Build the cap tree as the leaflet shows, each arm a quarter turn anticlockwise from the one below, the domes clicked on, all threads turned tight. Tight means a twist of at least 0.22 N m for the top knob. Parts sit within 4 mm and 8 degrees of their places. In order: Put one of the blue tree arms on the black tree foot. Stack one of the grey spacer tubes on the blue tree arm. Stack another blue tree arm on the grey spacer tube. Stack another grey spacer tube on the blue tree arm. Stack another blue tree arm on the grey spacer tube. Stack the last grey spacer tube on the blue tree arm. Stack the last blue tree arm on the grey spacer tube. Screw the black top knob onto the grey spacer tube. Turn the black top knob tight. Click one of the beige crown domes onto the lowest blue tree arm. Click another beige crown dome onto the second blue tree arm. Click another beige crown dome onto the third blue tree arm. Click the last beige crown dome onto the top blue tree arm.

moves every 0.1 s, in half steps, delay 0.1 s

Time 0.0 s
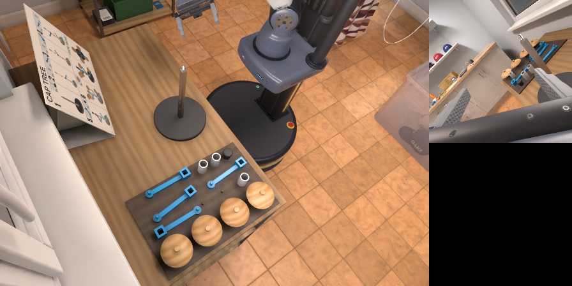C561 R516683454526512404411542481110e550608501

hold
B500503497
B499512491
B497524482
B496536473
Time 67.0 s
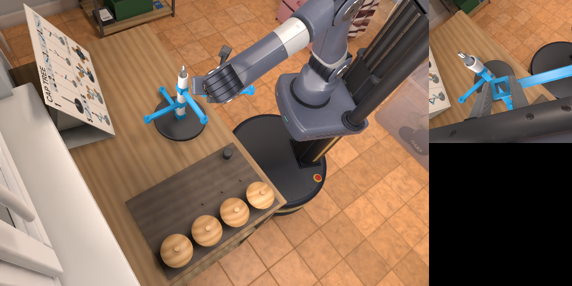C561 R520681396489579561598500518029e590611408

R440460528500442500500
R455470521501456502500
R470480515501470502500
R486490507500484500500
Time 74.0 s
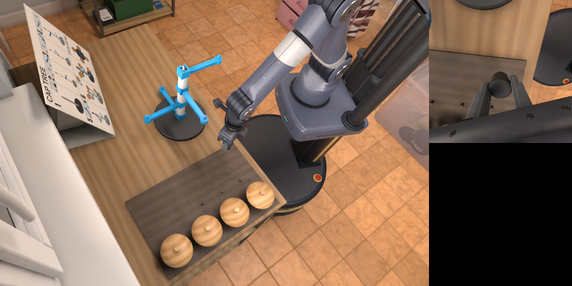C561 R544729377500600500550500586034e591609411

R470404529500482500500
R468406530500482500500
R464406534500480500500
R459410539500480500500
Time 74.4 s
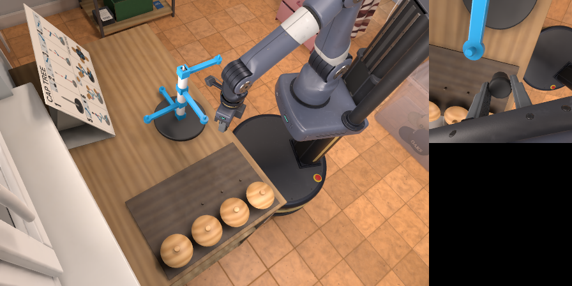C561 R538711383500600500539500592034e597605418

R457416542500482500500
R453418544500482500500
R449422549500480500500
R445426551500480500500
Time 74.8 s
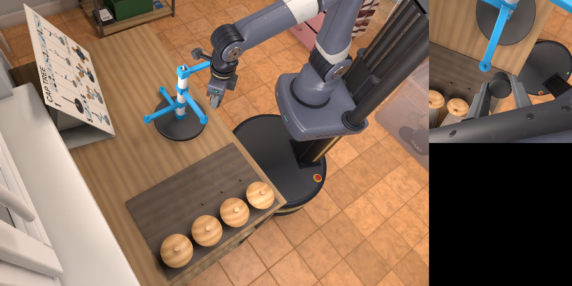C561 R528693392500600499526501597034e599602424

R446430552500482500500
R449436550501484502500
R458450541501486502500
R470464529500490500500
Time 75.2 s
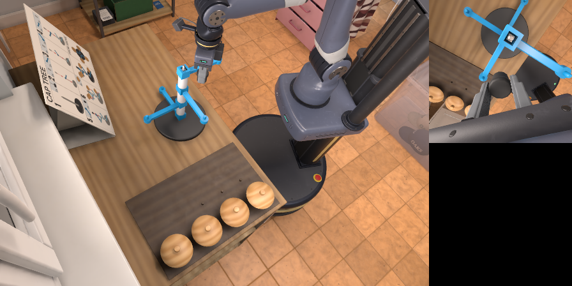C561 R516677404500600499511501599034e595603428

R485480514
R496494506500498500500
hold
hold
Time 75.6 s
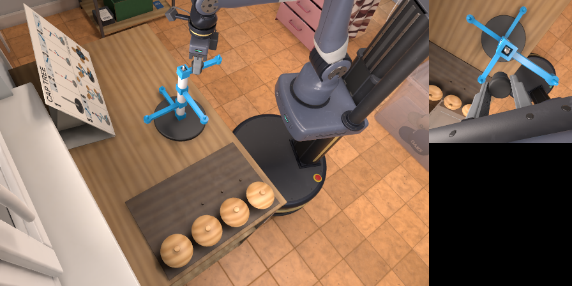C561 R514675405501600499509501600034e594604428

R480500514501500502500
R461502529
R455504534503500501500
R462502531
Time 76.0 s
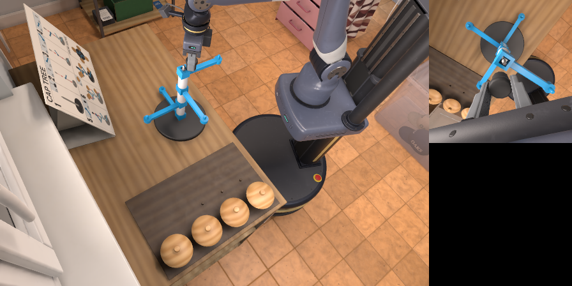C561 R508675409500600500509500600034e591605428

R480504517
R493508508
R501510502
R503512501
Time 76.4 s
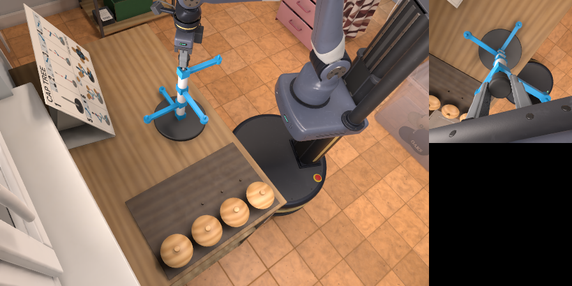C561 R504677412500600501509499600034e586607429

R503514501
R501514502
R501508502
hold
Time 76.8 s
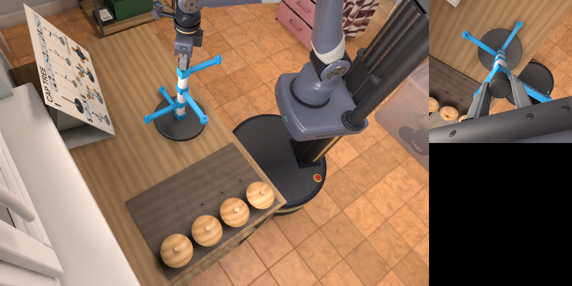C561 R504680412500600501509499600034e586607429

hold
R503504501
R503508501500506500500
R501506502500534500500
R501504502500566500500
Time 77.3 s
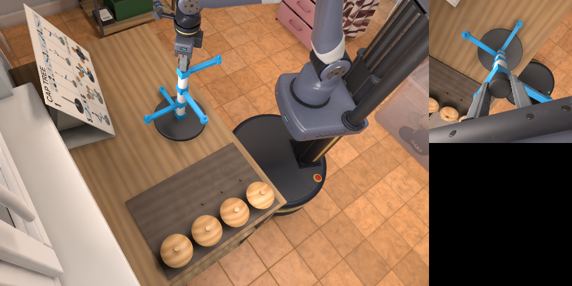C561 R504681412500600501510499599034e586607429

R501504502500592500500
R501504502500608500500
R501504502500614500500
R501504502502614499500
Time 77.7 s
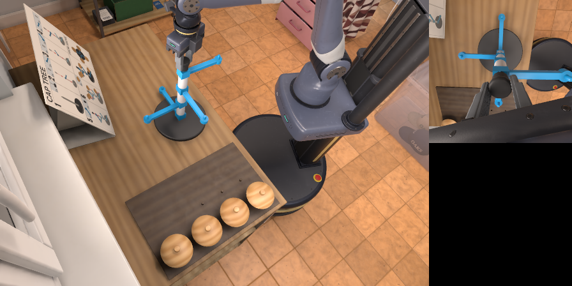C561 R504681412500600501567500574034e586608429

R503504501502616499500
R503504501500616500500
R503504501499616498500
R503504501501616497500
